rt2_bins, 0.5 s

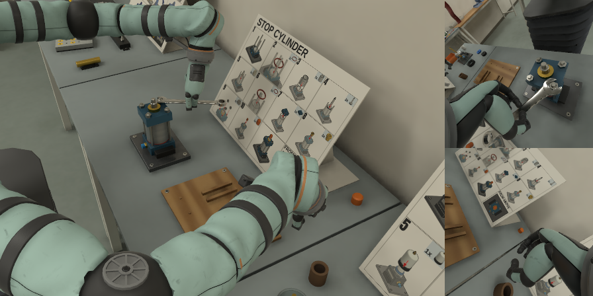R 584 -343 108, 0 0 -100, 94 34 0, 6, tips 15 26 91, 15 53 92, 6 36 62. L 548 87 120, -1 37 -93, 42 85 33, 3, tips 15 -26 91, 16 -46 91, 5 -38 53. Camera 221 -711 687, 36 68 -64, 88 -47 0

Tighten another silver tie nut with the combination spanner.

0 128 128 128 128 128 128 235 128 128 128 128 128 128 128 128 128 126 125 128 127 127 117 255 128 128 128 128 128 128 128 128 128
